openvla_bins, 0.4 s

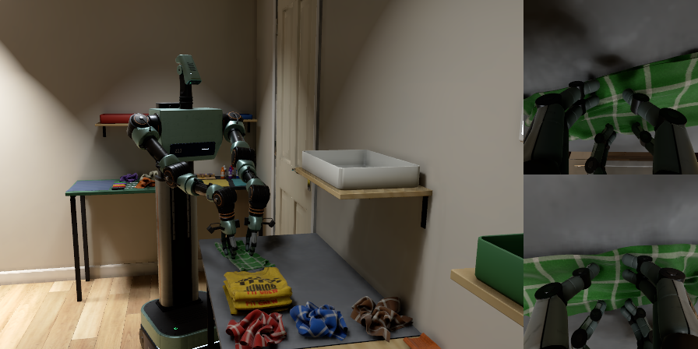R -121 310 1830, 8 96 27, -40 -22 89, 29, tips 0 -24 145, 12 23 147, -12 23 147. L -44 303 1866, -14 98 17, 13 19 -97, 30, tips 0 24 145, 12 -22 146, -12 -23 147. Base. Camera 1413, 1 -98 -18

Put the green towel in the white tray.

128 129 129 128 128 128 46 128 132 129 128 124 128 128 124 128 128 129 129 128 128 128 48 128 124 128 128 130 129 128 132 128 128 128 128
